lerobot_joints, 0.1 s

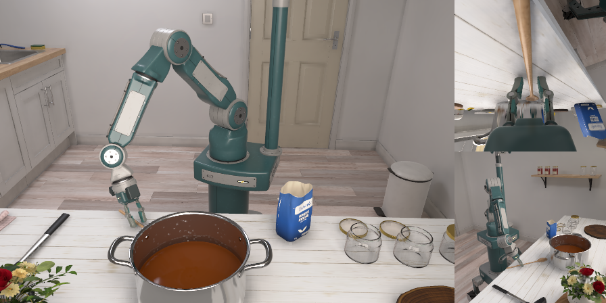R joints 26 38 110 43 42 -125, 489 -129 14, 20 40 -89, -90 44 0, 24. Base. Camera 1251 371 647, -87 -26 -42, -30 96 1
{"j1.pos": 26.2, "j2.pos": 37.6, "j3.pos": 109.5, "j4.pos": 42.8, "j5.pos": 41.5, "j6.pos": -125.0, "grip.pos": 34, "forward.pos": 0.0, "left.pos": 0.0, "turn_left.pos": 0.0}

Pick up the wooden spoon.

{"j1.pos": 26.1, "j2.pos": 37.6, "j3.pos": 109.6, "j4.pos": 42.8, "j5.pos": 41.5, "j6.pos": -125.0, "grip.pos": 0, "forward.pos": -0.1, "left.pos": 0.1, "turn_left.pos": 0.0}
